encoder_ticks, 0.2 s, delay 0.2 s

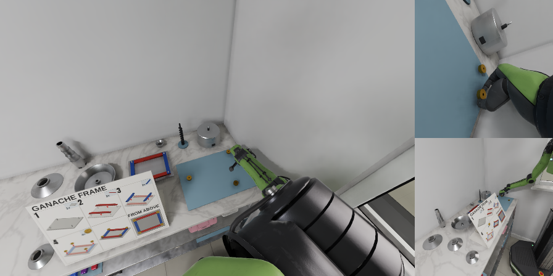R joints 7 32 53 -28 9, 444 -552 24, -10 -44 -89, 98 -22 0, 11, tips 15 30 124, 16 67 125, 6 44 68, -10 41 60. Torso joints 942. Base. Head -38 48. Camera 112 -49 836, 53 -41 -74, -62 -79 0
2123,2417,2652,1727,2151,11,15,30,124,16,67,125,6,44,68,-10,41,60,942,0,0,2048,1616,2595

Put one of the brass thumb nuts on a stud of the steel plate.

2082,2434,2795,1606,2172,0,15,35,123,16,61,124,6,44,66,-10,42,58,942,0,0,2048,1616,2595
